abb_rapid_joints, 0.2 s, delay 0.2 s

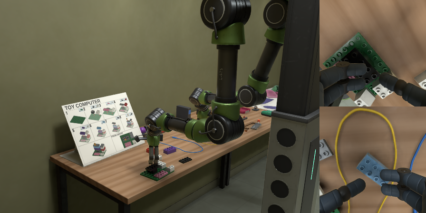R joints 8 11 73 -40 -80 -93, 526 -351 44, 0 0 -100, -3 100 0, 20, tips 0 -19 129, 12 18 131, -12 18 131. L joints -5 -10 97 26 -54 135, 451 148 46, 3 1 -100, 76 -65 1, 17, tips 0 17 128, 12 -16 129, -12 -17 130. Torso joints 738. Base. Camera -494 1161 672, 64 -72 -26, -74 -67 2
T_ROB_R: MoveAbsJ [7.6,11.2,73.2,-40.2,-79.8,-93.2], vmax, fine, tool0;
T_ROB_R: g_MoveTo 19.8;
T_ROB_R: Set_thumb [0.0,-18.6,129.0];
T_ROB_R: Set_index [11.5,18.3,130.9];
T_ROB_R: Set_middle [-11.5,18.3,130.9];
T_ROB_L: MoveAbsJ [-5.4,-10.1,97.3,26.0,-54.3,135.4], vmax, fine, tool0;
T_ROB_L: g_MoveTo 16.5;
T_ROB_L: Set_thumb [0.0,17.1,127.8];
T_ROB_L: Set_index [11.5,-16.4,129.1];
T_ROB_L: Set_middle [-11.5,-16.6,129.6];
Set_torso [737.5];
Set_base [0.0,0.0,0.0];

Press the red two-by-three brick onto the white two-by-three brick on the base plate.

T_ROB_R: g_MoveTo 20.4;
T_ROB_R: Set_thumb [0.0,-18.8,129.1];
T_ROB_R: Set_index [11.5,18.8,130.9];
T_ROB_R: Set_middle [-11.5,18.8,130.9];
T_ROB_L: MoveAbsJ [-16.2,5.1,81.3,20.9,-50.6,145.6], vmax, fine, tool0;
T_ROB_L: g_MoveTo 19.6;
T_ROB_L: Set_thumb [0.0,18.5,129.0];
T_ROB_L: Set_index [11.5,-17.3,130.3];
T_ROB_L: Set_middle [-11.5,-17.4,130.0];
Set_base [0.1,-0.1,0.0];
